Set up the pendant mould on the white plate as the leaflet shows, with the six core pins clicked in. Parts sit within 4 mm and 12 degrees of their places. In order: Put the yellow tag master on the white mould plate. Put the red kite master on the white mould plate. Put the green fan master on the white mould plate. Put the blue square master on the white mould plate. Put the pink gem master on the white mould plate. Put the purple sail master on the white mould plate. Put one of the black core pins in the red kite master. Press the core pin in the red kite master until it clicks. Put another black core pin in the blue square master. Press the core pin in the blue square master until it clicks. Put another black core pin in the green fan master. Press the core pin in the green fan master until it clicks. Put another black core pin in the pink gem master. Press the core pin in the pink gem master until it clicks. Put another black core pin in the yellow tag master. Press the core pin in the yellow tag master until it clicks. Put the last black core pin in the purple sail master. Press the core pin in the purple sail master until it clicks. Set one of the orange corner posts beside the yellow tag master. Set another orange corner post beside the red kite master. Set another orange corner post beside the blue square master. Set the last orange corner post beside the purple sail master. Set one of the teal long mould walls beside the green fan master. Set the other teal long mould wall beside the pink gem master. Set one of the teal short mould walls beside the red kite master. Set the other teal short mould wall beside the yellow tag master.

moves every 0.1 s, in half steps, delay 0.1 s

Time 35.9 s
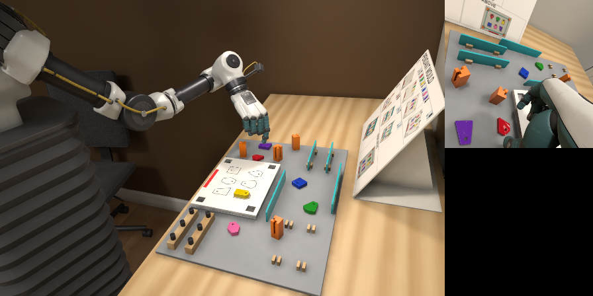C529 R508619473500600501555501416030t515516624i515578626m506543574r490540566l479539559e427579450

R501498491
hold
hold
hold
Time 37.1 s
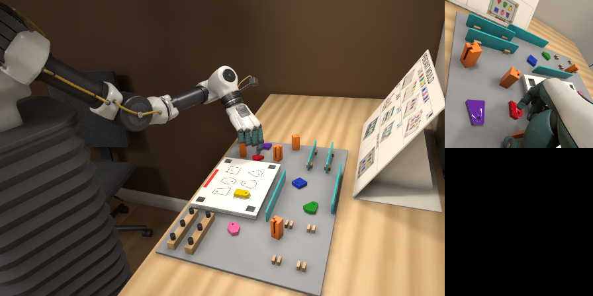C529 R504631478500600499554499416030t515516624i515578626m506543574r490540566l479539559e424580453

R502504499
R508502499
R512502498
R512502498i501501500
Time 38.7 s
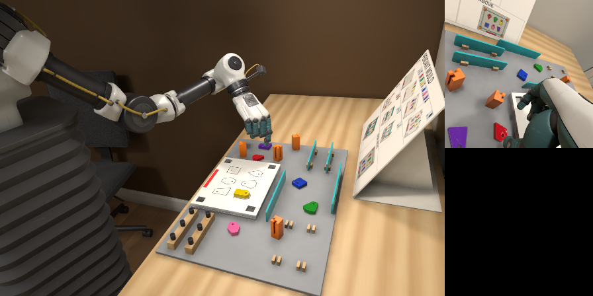C529 R509619471500600499554499416030t515516624i515578625m506543574r490540566l479539559e428580449

hold
R487510513
R477522527
R470534536502502499500
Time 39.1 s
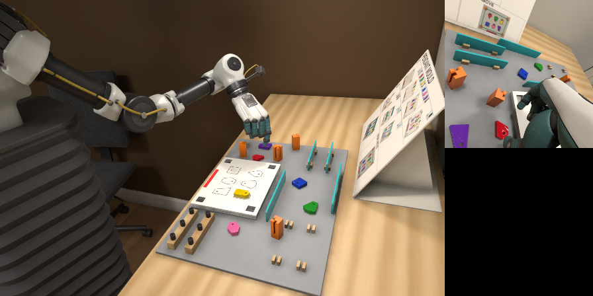C529 R508621473500600499554499416030t515516624i515578625m506543574r490540566l479539559e428580449

R471538533502502499500
R480540522
R490538508
R496528499
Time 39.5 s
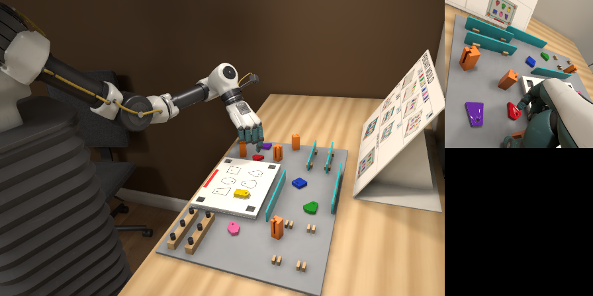C529 R504629478500600500554500416030t515516624i515578625m506543574r490540566l479539559e424580453

R497516499
R504504499
R508502499i501501500
R512502498
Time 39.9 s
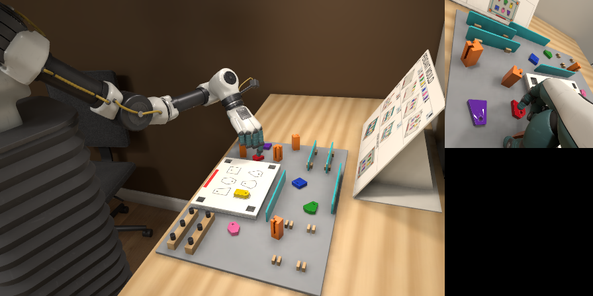C529 R504632478501600500554500416030t515516624i514578625m506543574r490540566l479539559e424580453

R512500498
R508496497
R504488499
R499464498i500501501
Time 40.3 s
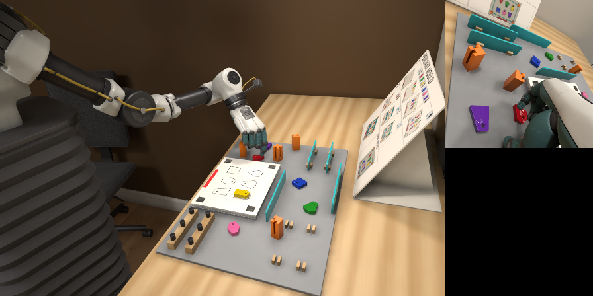C529 R507632478500600500554500416030t515516624i515578625m506543574r490540566l479539559e426578454

R499438496
R500428487
R506436475
R510462467
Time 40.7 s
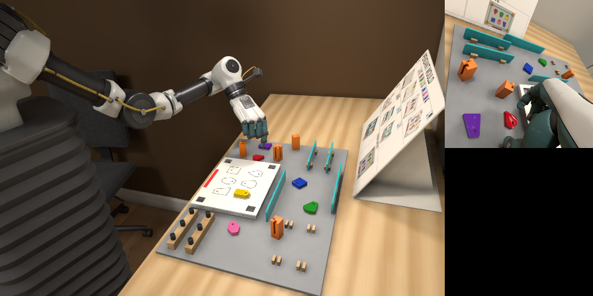C529 R507621476500600500554500416031t515516624i515579626m506543574r490540566l479539559e426579452

R511490469
R506502479
hold
hold
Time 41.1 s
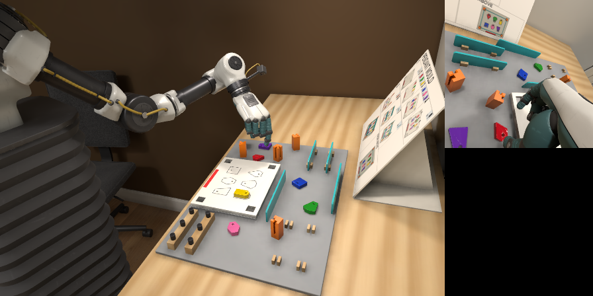C529 R510619471500600500554500416031t515516624i515579626m506543574r490540566l479539559e428580449

hold
hold
R492516501500504500500t500505500i500494499
R486538503500508500500
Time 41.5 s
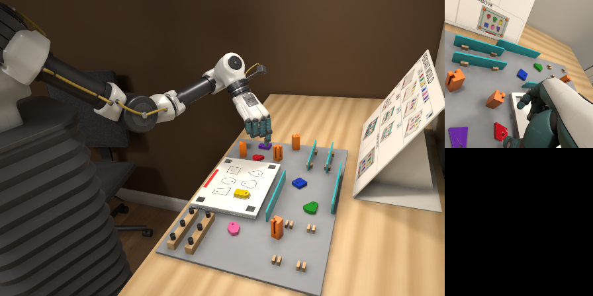C529 R509619471500600500554500416030t515516624i515579626m506543574r490540566l479539559e428580449

R484554503500510500500i500495500
R486556503500508500500i500498500
R492548501t501506499i501493499m500500498r500500499l500500499
R496536499t500501500i500498500m499500500r500500501l500500501
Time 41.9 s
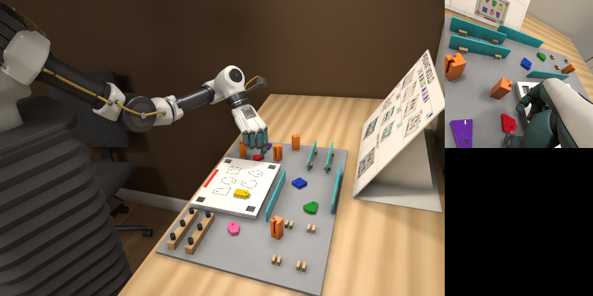C529 R507630472500600500549500413023t515520624i515573625m506543574r490540566l479539559e427580450

R498518501t500505499i500494499m500500499r500500499l500500499
Rt499498501i499503501m500500501r500500501l500500501
hold
R497496499t500497501
Ri500501500
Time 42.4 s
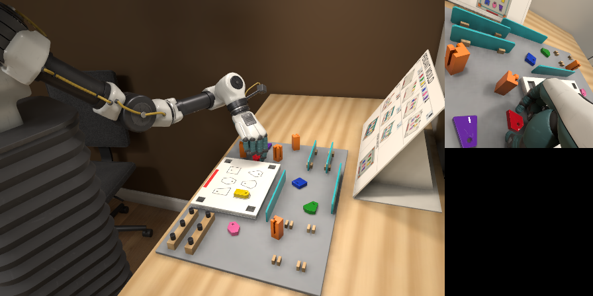C529 R507634472500600500549500413021t515522625i515572626m506543574r490540566l479539560e427580450

Rt500506500i500494500
hold
Rt500506500i500494500
Rt500505500i500493500
Rt500505500i500493500
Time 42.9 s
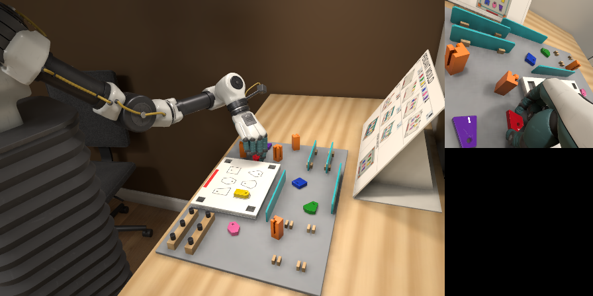C529 R507634472500600500549500413014t515527625i515567626m506543574r490540566l479539560e427580450

Rt500503499i500496499
Rt501507498i501492497m500500499r500500498l500500498
Rt501512496i502487495m500500497r500500497l501500497
R496480499t501514496i502487496
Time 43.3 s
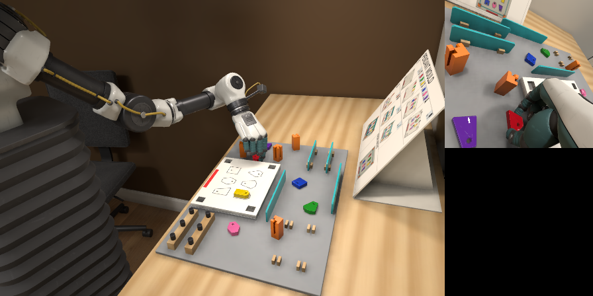C529 R507634472500600500549500413012t515527625i515565626m506543574r490540566l479539560e427580450

R496448499t501515496i502487496m500500497r500500497l501501497
R499422496500488500500m500500497r500500497
R499412490500468500500t501514496m500500497l500500498
R495428479500442500500m500500497r500500497l500500498
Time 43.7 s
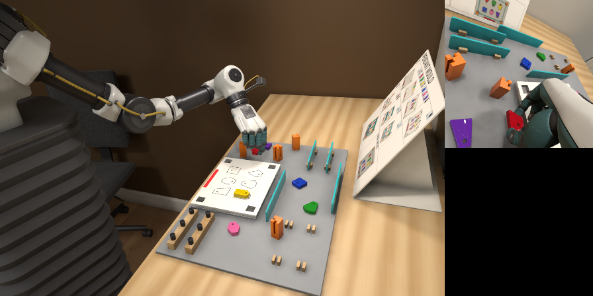C529 R507626472500600500551500414011t515528624i515564625m506544570r490540562l479540556e426581449

R492460471500422500500
R493486467500410500500m500500497r500500497l500501498
R494496468500404500500
R494496468499404498500m500500497r499501498l500501498
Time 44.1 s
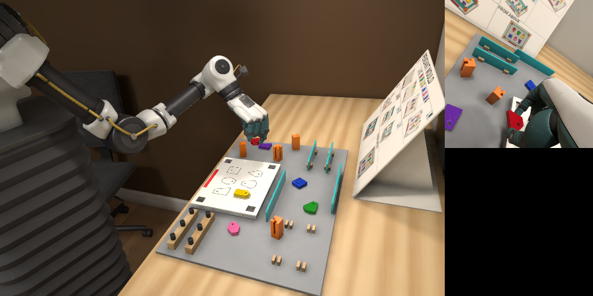C529 R507618467499600500585501447011t515528624i515564625m506544567r491540559l479540553e422590435

R494496468499404498500
R494496468500404500500
R494496468501404502500m500501498r500501499l500501499
R494498468503404501500
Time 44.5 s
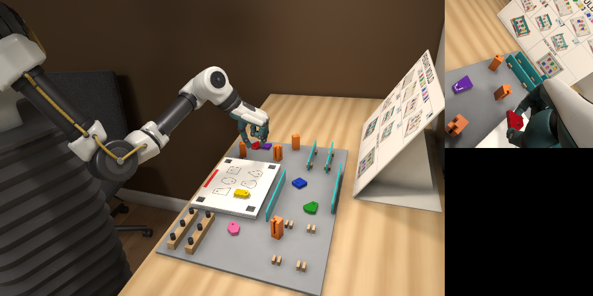C529 R506617460500600499600500510011t515528624i515564625m506544564r490541557l478541552e421593409

R494498468503404501500
R494496468503406501500r500502499
R496496470500406500500
R496496470502410499500
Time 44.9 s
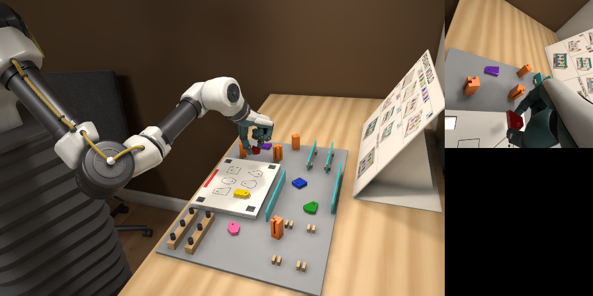C529 R505618454500600499572500569011t515528624i515564625m506545562r490542556l478542551e430579382

R499496471501414502500
R499502471501420502500
R500520475501428502500
R497538480503440501500
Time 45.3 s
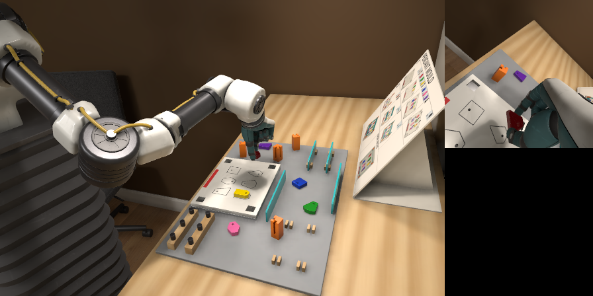C529 R504618448500600499521501598011t515528624i515564625m506545562r490543556l478542551e439566374

R497546491503462501500
R497542497
R496524501
hold
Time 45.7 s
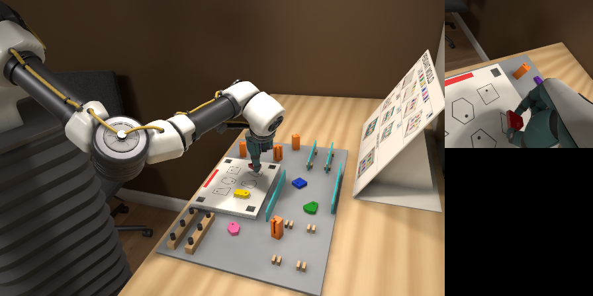C529 R504626445500600501493499600011t515528624i515564625m506545562r490543556l478542551e440570382

R498498501
hold
hold
R500500500497498499500
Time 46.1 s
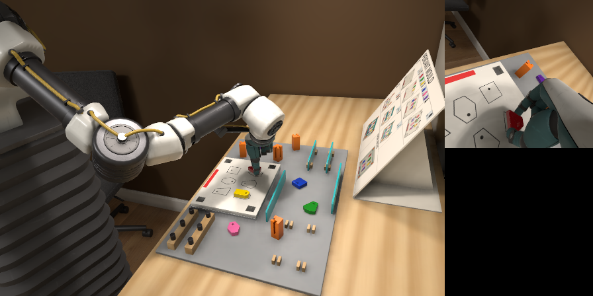C529 R504628445500600500493500600011t515528624i515564625m506545562r490543556l478542551e440571382

R500506500
R500508500
R498504501500498500500
hold
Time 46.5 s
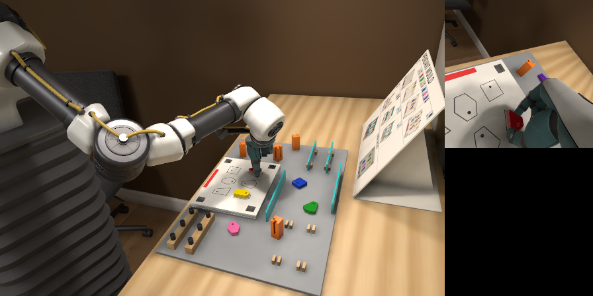C529 R504629445500600499492501600011t515528624i515564625m506545562r490543556l478542551e439572384

hold
Rt501513497i502488497
R498496501t500506499i501494499
Rt500499500i500501500
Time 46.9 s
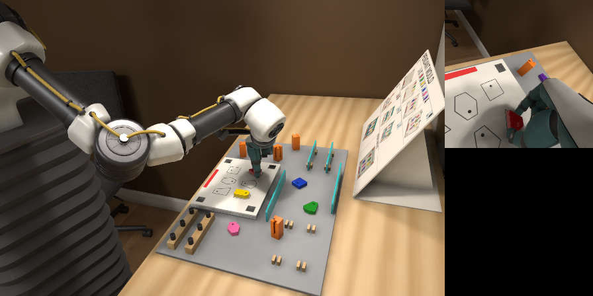C529 R504630445500600500491500600011t515528624i515564625m506545562r490543556l478542551e440572384

Rt500497500i500502500
Rt500496500i500504500
Rt500494500i500507500m500499503r500498502l500499502
Rm500499506r500499504l500499503
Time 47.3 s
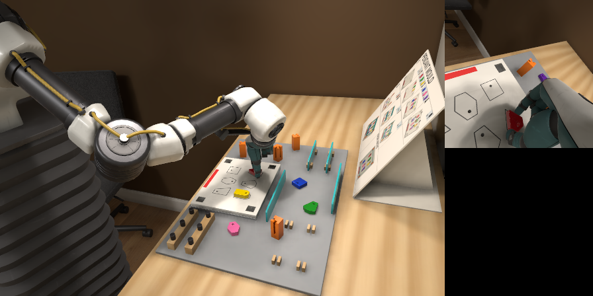C529 R504630445500600500491500600015t515525624i515567626m506545562r490543556l478542551e440572384

Rt500497500i500503500r500498507l501498506
Rm500500506
Rm500500506r500500504l500500503
Rm500500505r500500502l500500502
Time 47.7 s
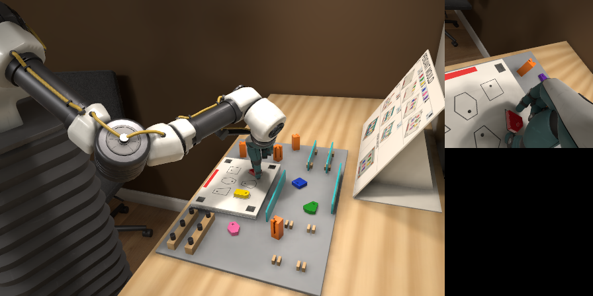C529 R504629445500600500491500600022t515521624i515572626m506544569r490541562l479540556e440572384

Rm500500502r500500502l500500502
Rm500500502l501499502
Rr500499502
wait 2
R498470501t501496500i500505500
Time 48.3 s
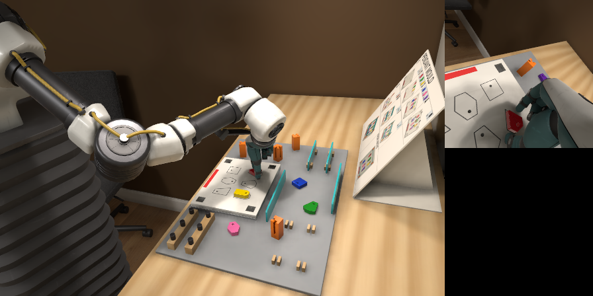C529 R504629445500600500491500600022t515521624i515572626m507543574r490540566l479539559e440572384

R501444497500504500500
R519432475499524498500
R540446449500548500500
R557468426500570500500t500499500
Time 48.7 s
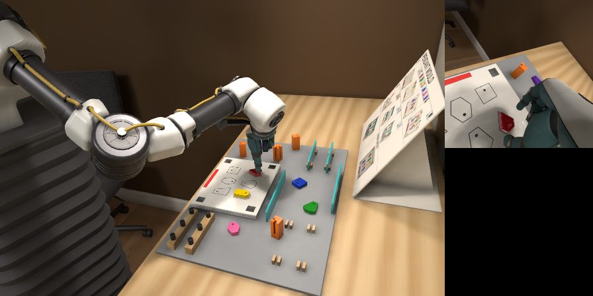C529 R506622444500600499497501600028t515517624i515577626m507543575r490540566l479539559e441566379

R567488416500580500500
R572498413499586498500
R574500414501586497500
R568500420501580497500
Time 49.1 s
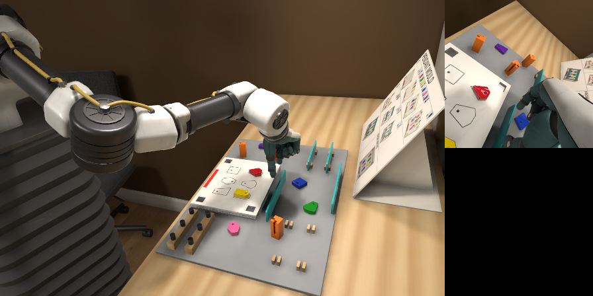C529 R519618428500600499547501588029t515517624i515577626m507543575r490540566l479539559e441553366

R560502427499572498500
R546500442499558498500
R532500458500544500500
R517498475500526500500
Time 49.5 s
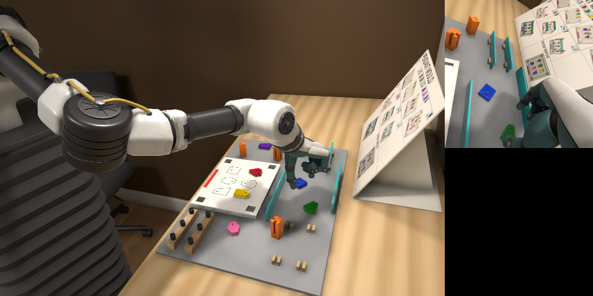C529 R531619414500600500583500556029t515517624i515577626m507543575r490540566l479539559e440552364

hold
hold
hold
hold
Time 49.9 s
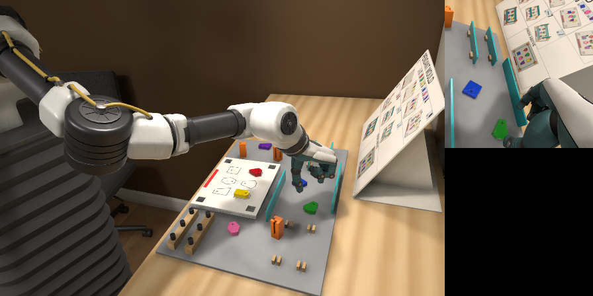C529 R534619410500600500589500546029t515517624i515577626m507543575r490540566l479539559e440553365

hold
R497496503
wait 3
R498516501
R498538501498498501500
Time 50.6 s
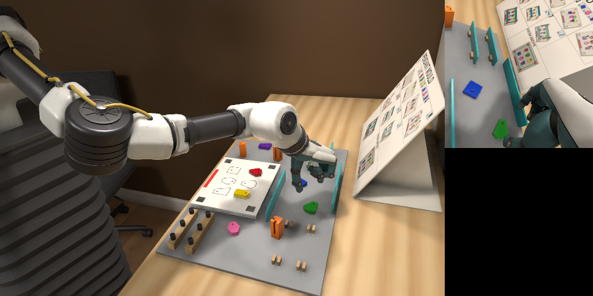C529 R534619411500600500589500546029t515517624i515577626m507543575r490540566l479539559e440554365

R496556501
R496558501
R496550501
R497536503
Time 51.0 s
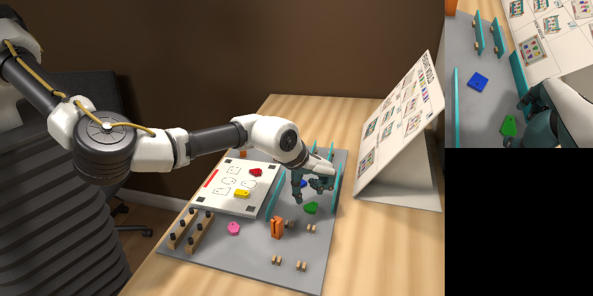C529 R534629410500600499588501547029t515517624i515577626m507543575r490540566l479539559e438563371

R498518501
hold
hold
R496496501
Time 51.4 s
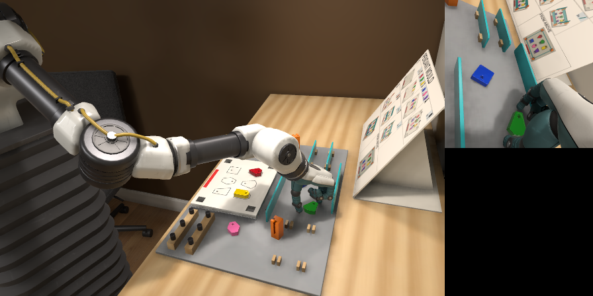C529 R534634410500600499588500547029t515517624i515577626m507543575r490540566l479539559e438567375

hold
Rt500505500i500494500
hold
Rt500505500i500494500
Rt500504500i500493500
Rt500504500i500493500
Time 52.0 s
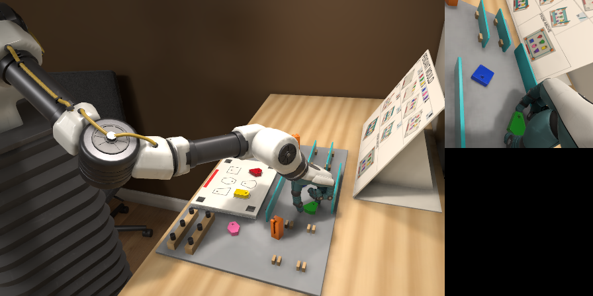C529 R533634410500600499588500547022t515521624i515572626m507543575r490540566l479539559e438567374

Rt499500500i500497500
Rt500505499i501494498m500500499r500500499
Rt500511498i501489497m500500497r500500497l500500498
Rt501514497i501487496
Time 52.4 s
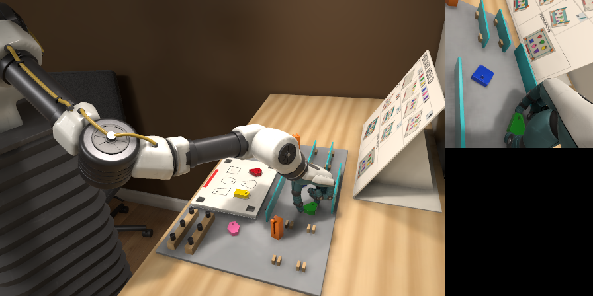C529 R533634411500600499588500547020t515521625i515569626m507543574r490540566l479539559e438567374

Rt501514497m500500497r500500497l501500497
R498478501t501513497i501489497m500500497r500500497
R498450501t501508499i501493499m500500497r500500497l501501497
R493424504499490498500t501507499i501494499m500500497r500500497
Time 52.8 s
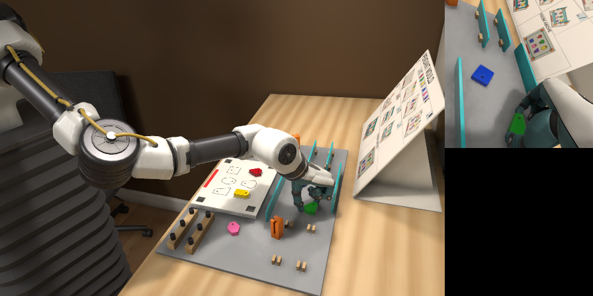C529 R533633410500600499588501547018t515523624i515568625m507544571r490540562l479539556e438567374

R479412511500470500500m500500497r500501498l500500498
R463426521500450500500i501492499m500500497l500501499
R453456529501434502500t500509498i501491498r499501499l500501499
R446484533501424502500t500510498i501489498m500501498r499501498l500501499
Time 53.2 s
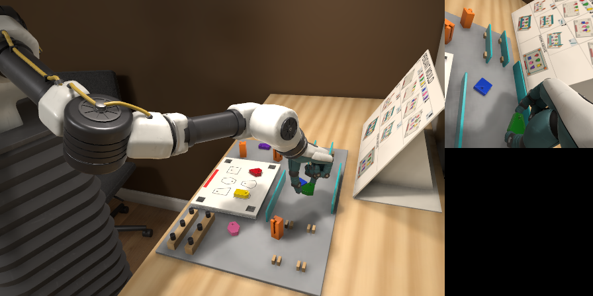C529 R530619412501600499579500562018t515523624i515569626m507544567r491540560l479540554e441550364

R446494535503418501500t501511498i502488497m500501498l500501498
R444496536502416499500t501513497i502487496m500501498r500501498
R441496539503412501500t501514497i502486496l500501498
R438496540501408502500m500500499r500501499
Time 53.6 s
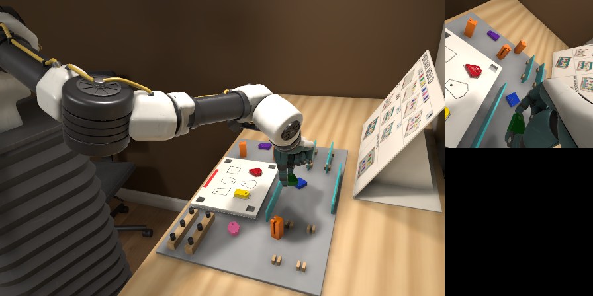C529 R520617418500600499537501593018t515523624i515568626m507545564r490541558l479541552e443545364

R436496541501406502500i502487497r500501499
R434498541500404500500
R436498541501406502500
R438500540501406502500
